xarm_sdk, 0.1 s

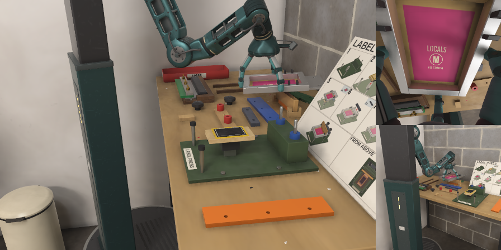R 398 -214 94, 0 0 -100, -86 -52 0, 148, tips 0 -102 140, 83 48 144, -57 33 157. Base. Camera -253 -1122 412, 35 85 -39, 92 -40 -4
arm.set_servo_cartesian([398.0, -213.6, 93.9, -179.9, 0.3, -59.0])
arm.set_gripper_position(850)
arm.move_thumb(0.0, -102.3, 140.4)
arm.move_index(82.6, 47.7, 143.7)
arm.move_middle(-57.2, 33.0, 156.5)
base.move(0.0, 0.0, 0.0)

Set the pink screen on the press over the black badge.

arm.set_servo_cartesian([390.1, -228.8, 94.9, -180.0, -0.2, -61.5])
arm.set_gripper_position(828)
arm.move_thumb(3.0, -69.5, 151.3)
arm.move_index(56.5, 15.7, 153.8)
arm.move_middle(-45.2, 14.0, 157.6)
base.move(-0.2, 0.0, 0.0)
